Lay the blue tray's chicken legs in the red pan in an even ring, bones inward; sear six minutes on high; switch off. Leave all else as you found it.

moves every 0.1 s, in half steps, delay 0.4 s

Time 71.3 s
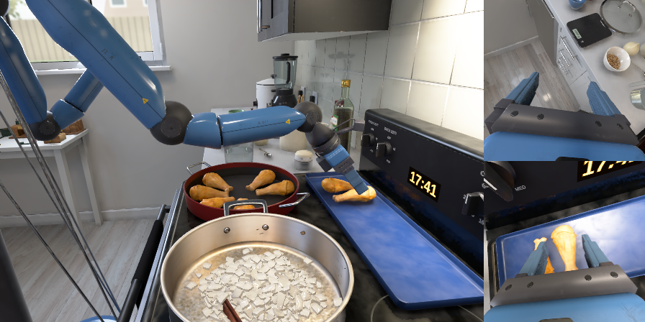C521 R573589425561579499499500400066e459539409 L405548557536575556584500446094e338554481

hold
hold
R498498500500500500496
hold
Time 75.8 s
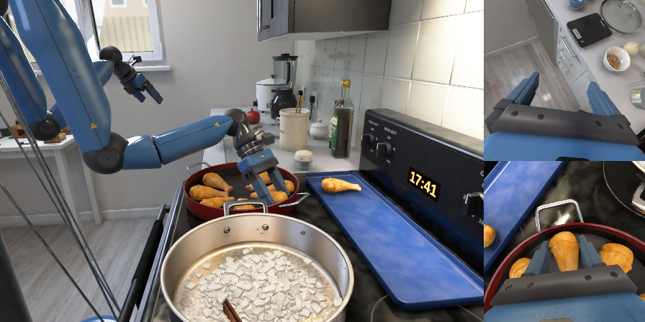C521 R519594416545579458432500427054e421554405 L405548557536575556584500446094e338554481

hold
hold
hold
hold
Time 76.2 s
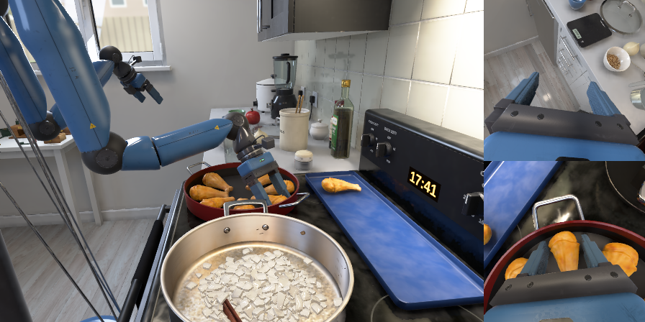C521 R519596416545579458432500427064e421554405 L405548557536575556584500446094e338554481

R497472504
R496446509500498500500
R512442521502486500500
R533452529502474502503
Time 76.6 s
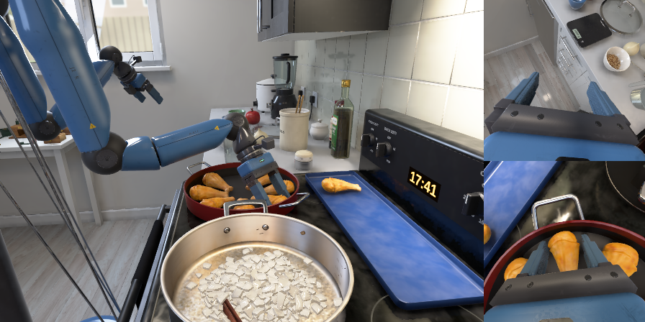C521 R519596416545579458432500427064e420554405 L405548557536575556584500446094e338554481

R548468536503468505500
R556482539503464505500
R558488539503462505500
R558488539503462505500
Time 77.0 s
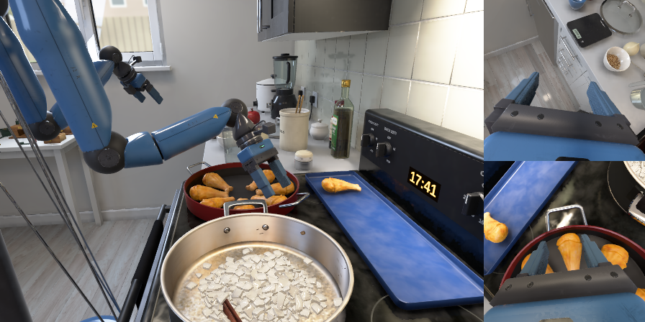C521 R520586419548579463438501422064e421554405 L405548557536575556584500446094e338554481

R556488539501462504500
R556490539501464504500
R555494541501464506500
R552496538501464506500
